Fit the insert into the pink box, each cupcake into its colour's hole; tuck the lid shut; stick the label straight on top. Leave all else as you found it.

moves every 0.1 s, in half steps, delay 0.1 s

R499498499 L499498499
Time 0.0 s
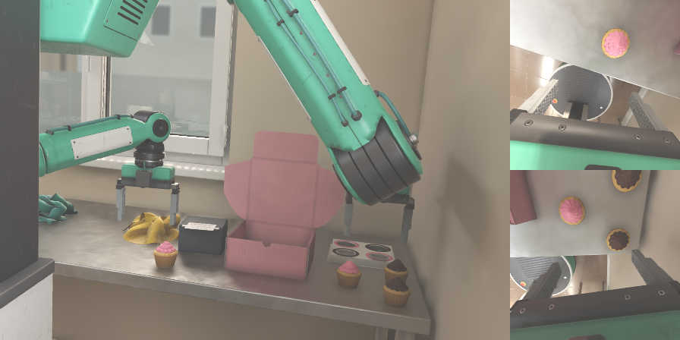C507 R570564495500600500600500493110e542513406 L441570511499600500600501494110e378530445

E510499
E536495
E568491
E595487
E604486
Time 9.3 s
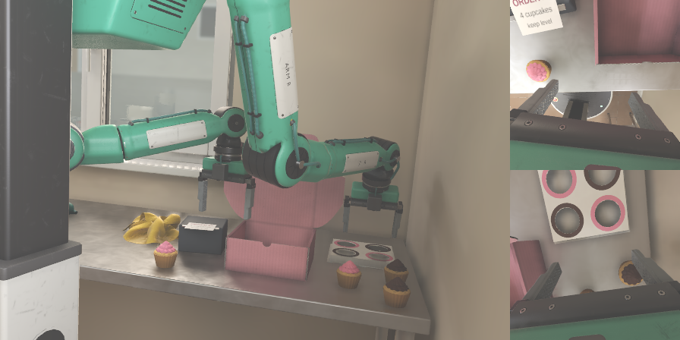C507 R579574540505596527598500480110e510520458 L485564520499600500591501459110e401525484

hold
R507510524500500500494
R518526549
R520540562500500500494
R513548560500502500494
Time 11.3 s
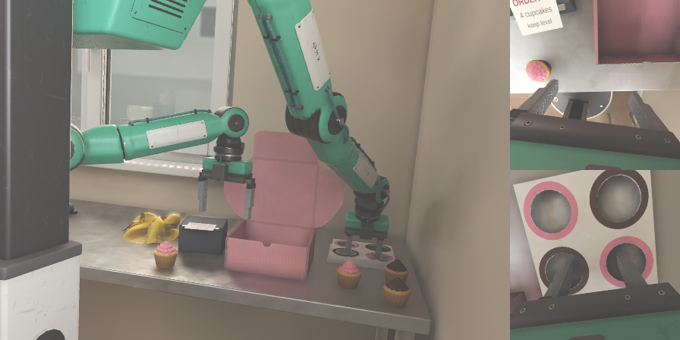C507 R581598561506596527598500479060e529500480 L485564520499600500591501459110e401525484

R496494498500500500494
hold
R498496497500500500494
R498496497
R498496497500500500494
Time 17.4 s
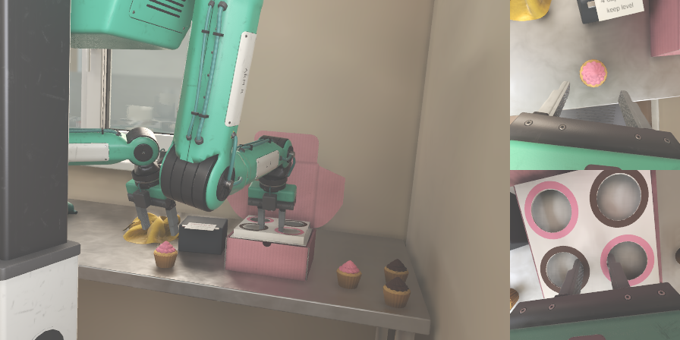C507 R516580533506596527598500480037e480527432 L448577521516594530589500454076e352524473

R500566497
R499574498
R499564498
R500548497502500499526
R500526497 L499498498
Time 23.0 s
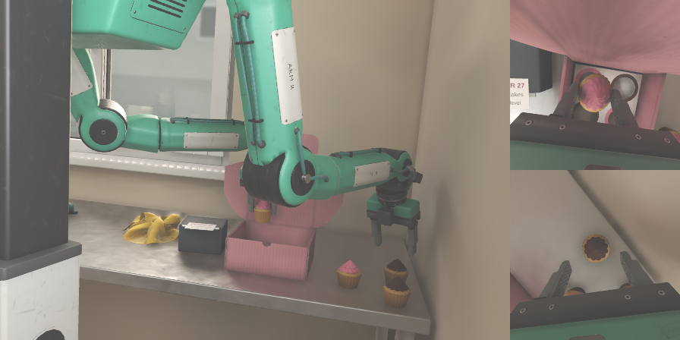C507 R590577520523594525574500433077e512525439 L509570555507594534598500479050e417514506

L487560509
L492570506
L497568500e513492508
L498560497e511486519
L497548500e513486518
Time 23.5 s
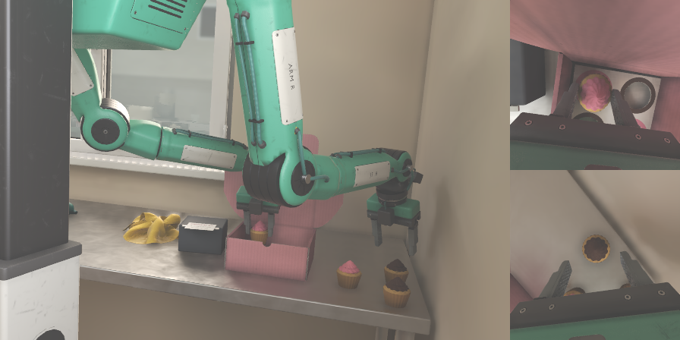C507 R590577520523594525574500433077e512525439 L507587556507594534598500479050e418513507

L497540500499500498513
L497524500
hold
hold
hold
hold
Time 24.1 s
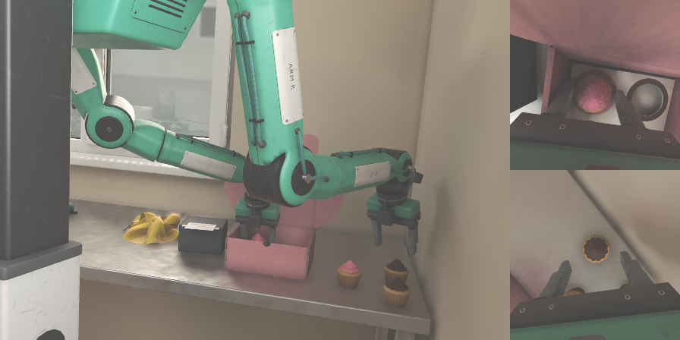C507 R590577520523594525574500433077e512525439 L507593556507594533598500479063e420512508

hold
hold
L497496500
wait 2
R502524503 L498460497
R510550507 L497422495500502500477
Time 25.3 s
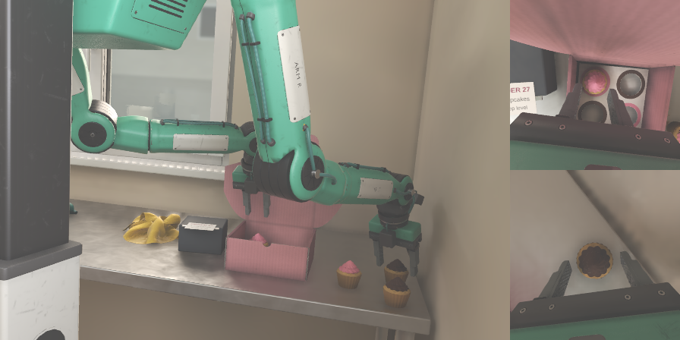C507 R594593523523594525574500433075e516523444 L503568553512594533594500466040e407516510

L457456489500538500500
L459460490498538501500
L461458494498536501500
R499498498 L462458498500536500500
L464458504500536500500
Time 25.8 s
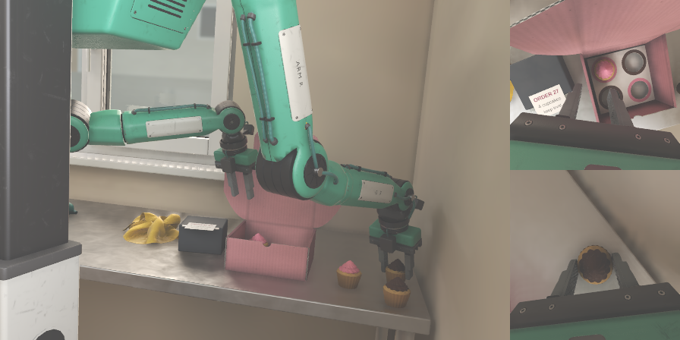C507 R594594523523594525574500433051e517522444 L493557551522594527578500437040e391517517

L467462506500534500500
R497496500500500500497 L473466507500528500500
L484480502500516500500
L494492499500506500500
R499498498502500499496
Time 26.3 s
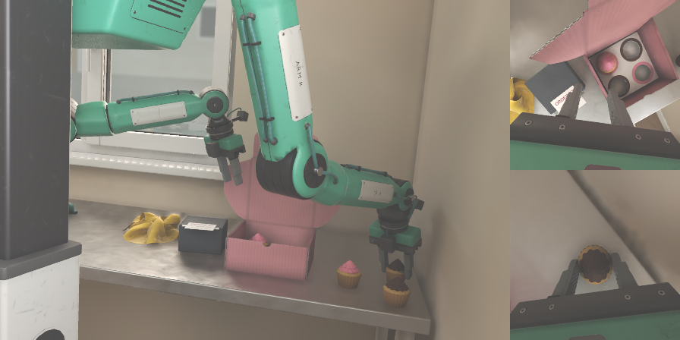C507 R594594523523594525574500433050e517522444 L488550553527594522564500423040e384514523

R499498498502500499490
L497498500
hold
R497496500500500500504
hold
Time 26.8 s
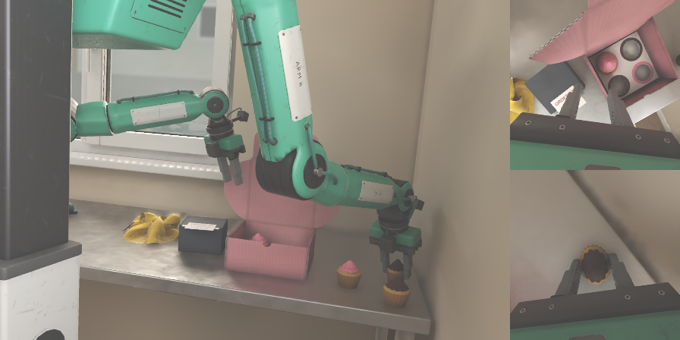C507 R594594523523594525574500433043e517523444 L488550553527594522564500423040e384514523

R497494500 L497496500500502500500
R486470505500496500500 L490486503500512500500
R469440512500492500500 L479476508500524500500
R441426525500486500500 L472468515502532499500
R417430532500480500500 L471464518502538499500
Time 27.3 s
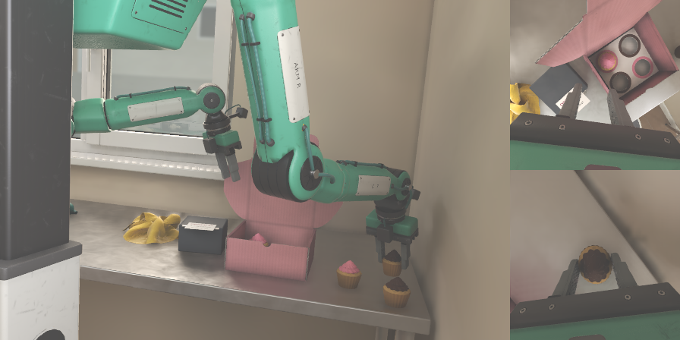C507 R588584526521594527578500437049e513524443 L485546555529594518552500415040e379512527

R407438535500478500500 L475462520500538500500
R403444533500478500500 L479464522500538500500
R402450531500476500500 L483466524500538500500
R397456532500476500500 L485466528500538500500
R396464533500476500500 L489468533500538500500
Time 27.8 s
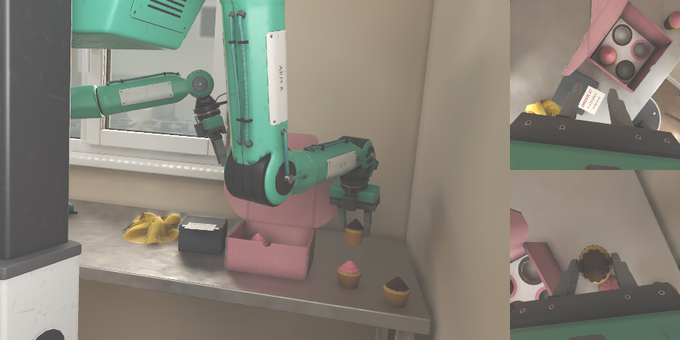C507 R563570535516594530589499455050e502526441 L480537561534594507520500402040e373504537

R395472536501476502500 L490472534500536500500
R394484541501476502500 L495474538500536500500
R396492547500476500500 L496478540500536500500
R409504548500478500500e468494528 L499482540500534500500
R424510545500482500500 L500486534501530502500
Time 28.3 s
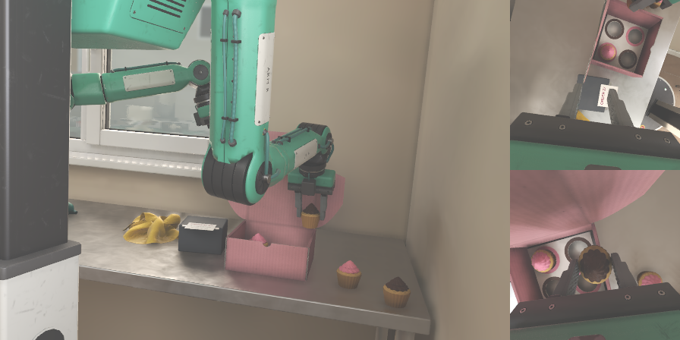C507 R537567546509594533597499474050e493525444 L479532571534594495487500401040e373496545

R454508528501488502500 L502490520501520502500
R483502510
L500498497
hold
hold
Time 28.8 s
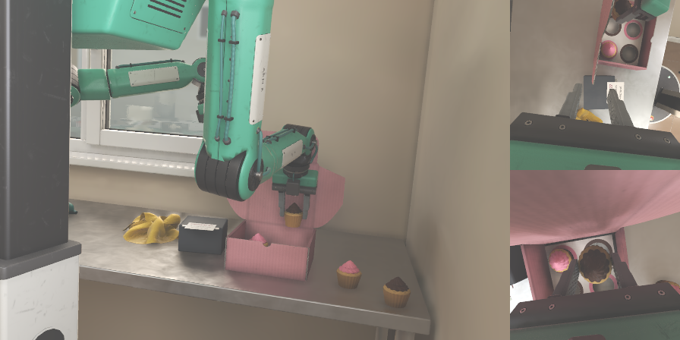C507 R531569550507594534598500479050e491525446 L479530574533594493479500402040e374493547

hold
L499500498
R502498499 L500500497
L500500497
hold
hold
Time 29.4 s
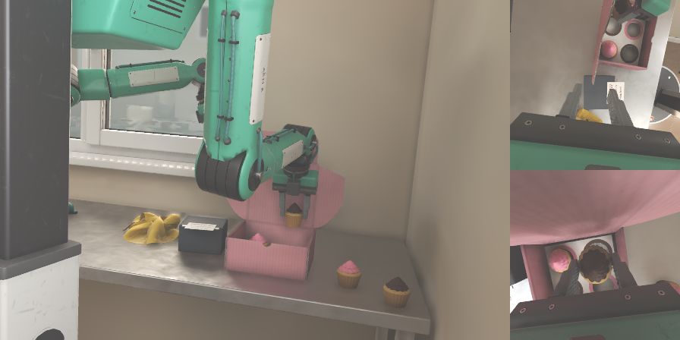C507 R531569550507594534598500479050e491525446 L479531574533594493479500402040e374494547

R501522504
R503548510
R503566508
R501568502
R499566498
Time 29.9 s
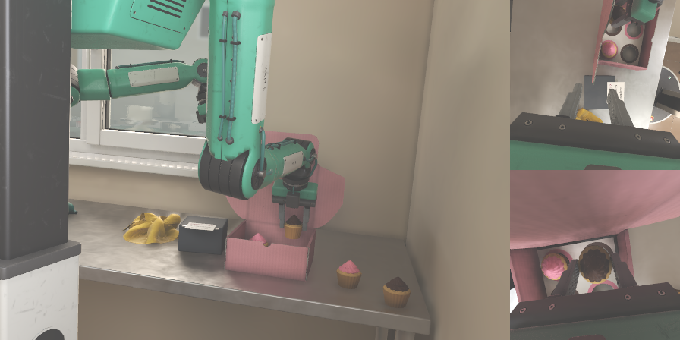C507 R531581552507594533598500479050e492525447 L479531574533594493479500402040e374494547

R498554497
R500544497
R500536497500500500513
R500520497
hold
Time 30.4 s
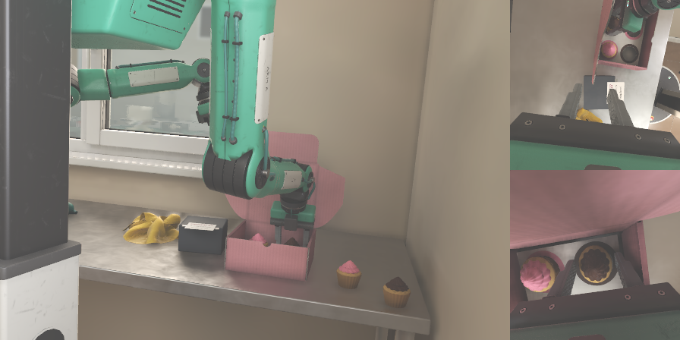C507 R531592552507594533598500479063e494524448 L479531574533594493479500402040e374494547

hold
hold
hold
R499466498
R500432497
R498406494
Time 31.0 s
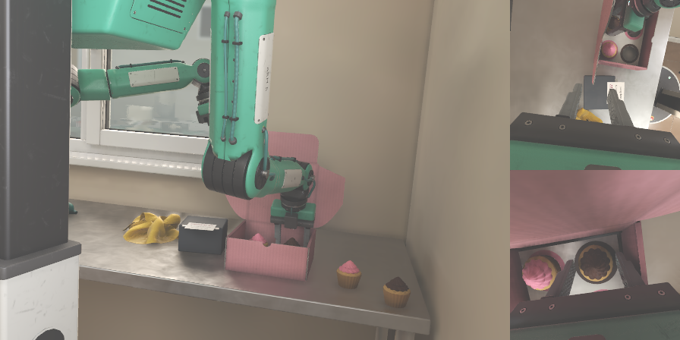C507 R531588552507594534598500479063e493525448 L479531574533594493479500402040e374494547

R503402483500498500513
R526426461500494500500
R553458437500490500500
R571484420500486500500
R573494416500484500500e543508443
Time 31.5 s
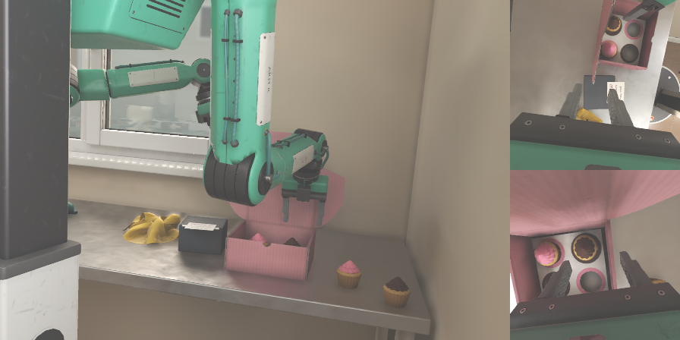C507 R538570543505594534599500484076e495526441 L479531574533594493479500402040e374494547

R569502411500484500500
R566506411500484500500
R564514410500486500500
R560522413500486500500
R552528418500486500500
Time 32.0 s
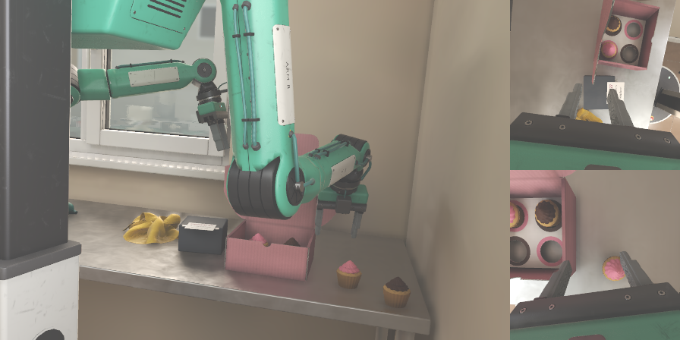C507 R557573518500594534600500500076e508527420 L479531574533594493479500402040e374494547

R543526433500488500500
R524516461
R507506485
hold
hold
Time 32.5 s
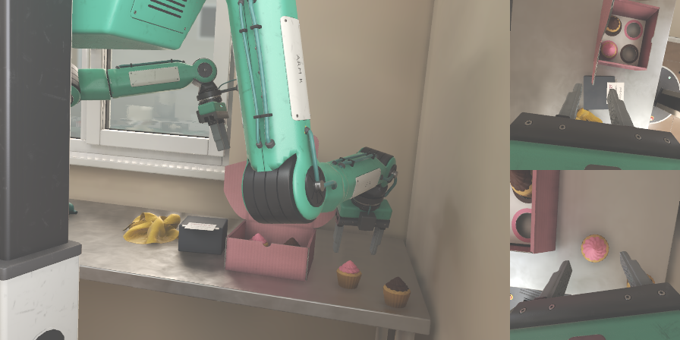C507 R563577509498594534600500505076e512526413 L479531574533594493479500402040e374494547

hold
hold
hold
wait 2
R497524507
R496550515e494502526
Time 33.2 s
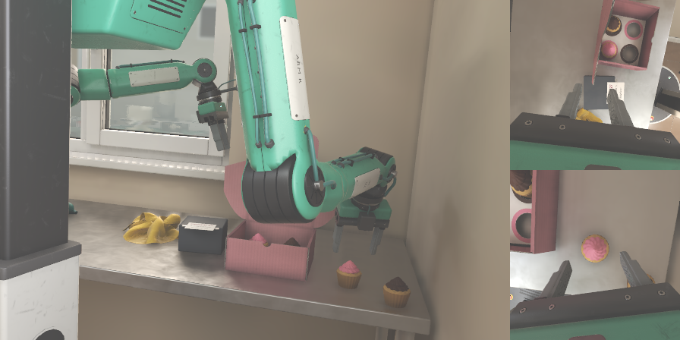C507 R563579510498594534600500505076e512526413 L479531574533594493479500402040e375494547

R496558518e493502532
R497550517
R498546514
R497538512
R497522507
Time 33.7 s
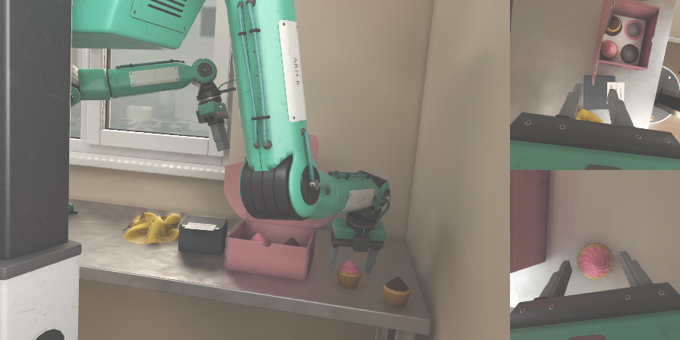C507 R562592514498594534600500505076e511526419 L479531574533594493479500402040e374493547

R498506501
hold
R499498498500500500473
hold
hold
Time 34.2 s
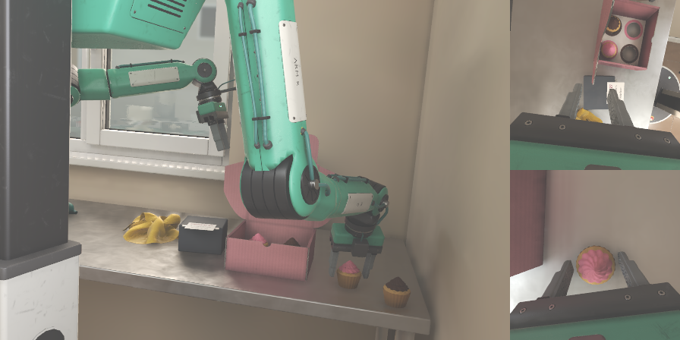C507 R562594515498594534600500505056e511526420 L479531574533594493479500402040e374493547

hold
hold
hold
hold
hold
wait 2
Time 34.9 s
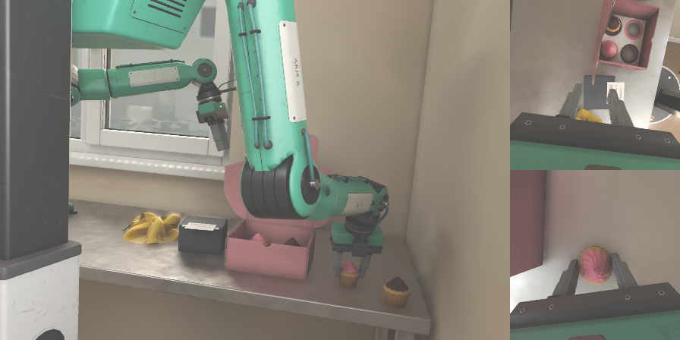C507 R562594515498594534600500505050e511526420 L479531574533594493479500402040e374493547

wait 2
R493460505500502500500
R485424510500504500500
R466404522500510500500
R445408527500514500500e460508519
R426418531500516500500e443508524
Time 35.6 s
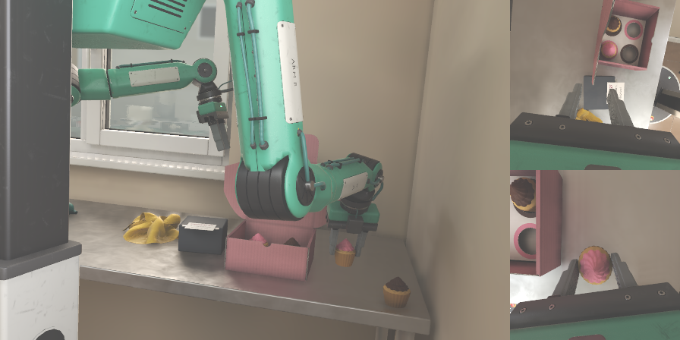C507 R556576519500594534600500499050e507527421 L479531574533594493479500402040e374494547

R412434531500516500500e436506524
R401454534500516500500e430502526
R398472536500518500500e424500527
R407494539500518500500e431498530
R425512536500514500500e444496528
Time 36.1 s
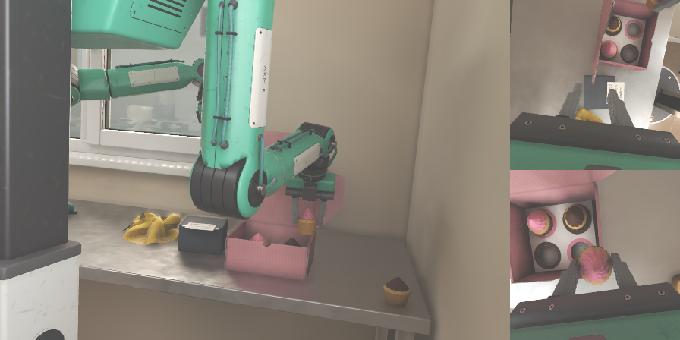C507 R532567528506594534599500483050e488528426 L479531574533594493479500402040e375494547

R456512524500508500500
hold
hold
hold
R499500496
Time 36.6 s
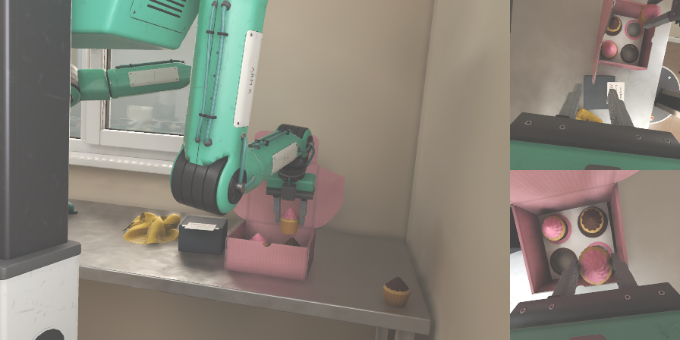C507 R527568531507594533598500479050e484527429 L479531574533594493479500402040e374494547

R499504498
R500524500
R500546500
R499564498
R500572497
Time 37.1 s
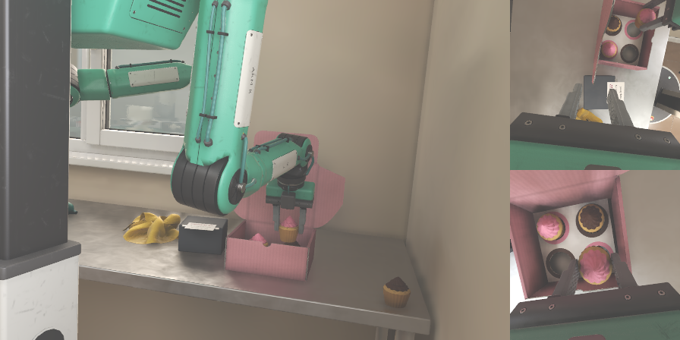C507 R527577532507594533598500480050e485528428 L479531574533594493479500402040e374494547

R500566497
R500556497
R499542498
R499536498500500500513
R499520498
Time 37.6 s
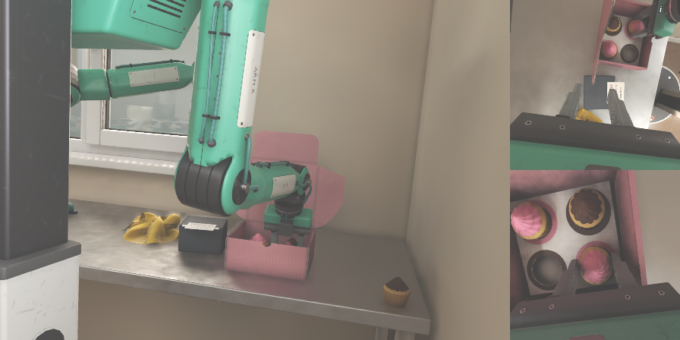C507 R527592531507594533598500480055e486528428 L479531574533594493479500402040e374494547

hold
hold
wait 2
R500464497
R499428496500500500513
R501400492
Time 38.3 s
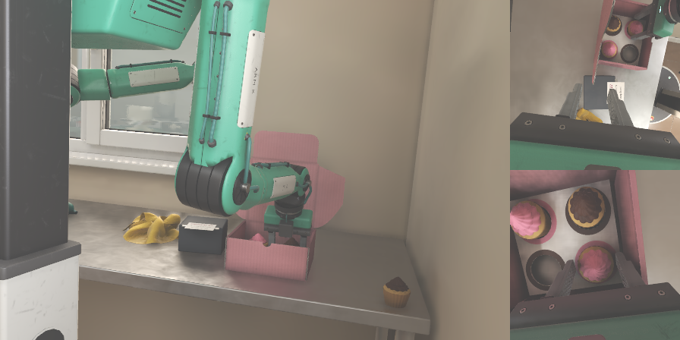C507 R527588531507594533598500480063e486528428 L479531574533594493479500402040e374494547

R508398480
R540430459e512502482
R575466439
R595492430
R596502429
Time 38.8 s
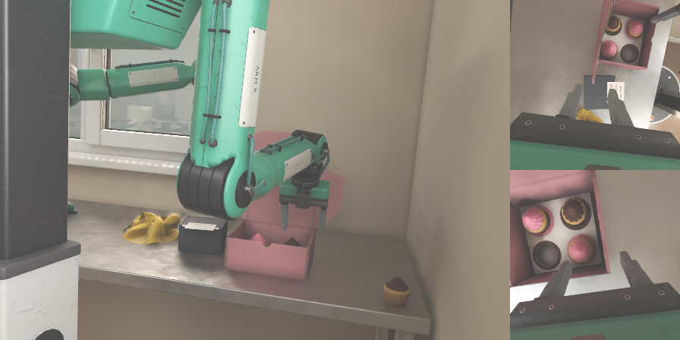C507 R539570520507594533598500480076e491528421 L479531574533594493479500402040e374494547

R594510425
R592510426
R591512428
R592514426e546492465
R592516429
